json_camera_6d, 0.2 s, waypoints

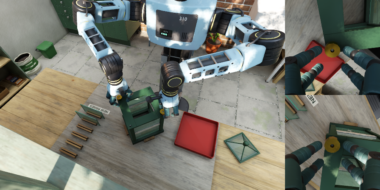R -101 22 723, 5 59 80, 85 -44 28, 34, tips 18 -25 131, 19 26 131, -19 25 131, -19 -24 131. L 108 66 676, 5 60 80, -24 -77 59, 35, tips 18 25 131, 19 -26 131, -19 -25 131, -19 25 131. Camera 810, -5 -59 -80
{"right": {"position": [-0.101, 0.022, 0.723], "rotation": [-0.518, -0.672, 0.529, 0.854, -0.441, 0.276], "gripper": 0.034, "thumb": [0.018, -0.025, 0.131], "index": [0.019, 0.026, 0.131], "middle": [-0.019, 0.025, 0.131], "ring": [-0.019, -0.024, 0.131]}, "left": {"position": [0.108, 0.066, 0.676], "rotation": [-0.970, 0.221, -0.101, -0.238, -0.772, 0.590], "gripper": 0.035, "thumb": [0.018, 0.025, 0.131], "index": [0.019, -0.026, 0.131], "middle": [-0.019, -0.025, 0.131], "ring": [-0.019, 0.025, 0.131]}}

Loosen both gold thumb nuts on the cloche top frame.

{"right": {"position": [-0.114, 0.024, 0.722], "rotation": [0.160, -0.799, 0.580, 0.986, 0.101, -0.134], "gripper": 0.034, "thumb": [0.019, -0.025, 0.131], "index": [0.019, 0.026, 0.131], "middle": [-0.019, 0.024, 0.131], "ring": [-0.019, -0.024, 0.131]}, "left": {"position": [0.106, 0.077, 0.669], "rotation": [-0.892, -0.335, 0.305, 0.450, -0.729, 0.515], "gripper": 0.035, "thumb": [0.018, 0.025, 0.131], "index": [0.019, -0.025, 0.131], "middle": [-0.019, -0.025, 0.131], "ring": [-0.019, 0.025, 0.131]}}
